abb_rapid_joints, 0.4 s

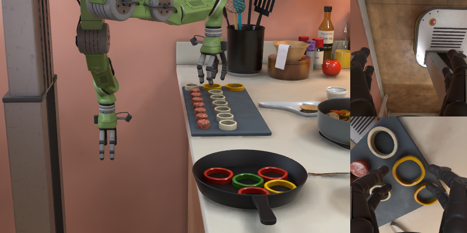R joints -48 33 37 21 36 -110 29, 465 222 967, 0 0 -100, 58 82 0, 65, tips 19 -40 146, 18 41 147, -18 40 147, -18 -40 147. L joints 87 -52 38 68 17 -63 20, 86 284 678, 0 0 -100, 0 -100 0, 126, tips 18 74 147, 18 -74 147, -18 -74 147, -18 74 147. Torso joints 829. Base. Camera 259 -1703 1455, 4 95 -31, 100 -4 0
T_ROB_R: MoveAbsJ [-47.5,33.1,36.7,21.0,35.7,-110.5,28.6], vmax, fine, tool0;
T_ROB_R: g_MoveTo 65.1;
T_ROB_R: Set_thumb [18.6,-40.4,146.2];
T_ROB_R: Set_index [18.4,40.7,146.7];
T_ROB_R: Set_middle [-18.4,40.2,146.6];
T_ROB_R: Set_ring [-18.4,-40.4,146.6];
T_ROB_L: MoveAbsJ [86.5,-51.8,37.7,67.8,17.0,-62.8,20.4], vmax, fine, tool0;
T_ROB_L: g_MoveTo 126.1;
T_ROB_L: Set_thumb [18.4,74.0,146.6];
T_ROB_L: Set_index [18.4,-74.1,146.5];
T_ROB_L: Set_middle [-18.4,-74.1,146.5];
T_ROB_L: Set_ring [-18.4,74.0,146.6];
Set_torso [829.5];
Set_base [0.0,0.0,0.0];

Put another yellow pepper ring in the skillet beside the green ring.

T_ROB_R: MoveAbsJ [-47.5,34.2,33.1,20.9,33.9,-106.7,26.7], vmax, fine, tool0;
T_ROB_R: g_MoveTo 65.4;
T_ROB_R: Set_thumb [18.6,-40.6,146.2];
T_ROB_R: Set_index [18.4,41.0,146.8];
T_ROB_R: Set_middle [-18.4,41.0,146.6];
T_ROB_R: Set_ring [-18.4,-41.1,146.6];
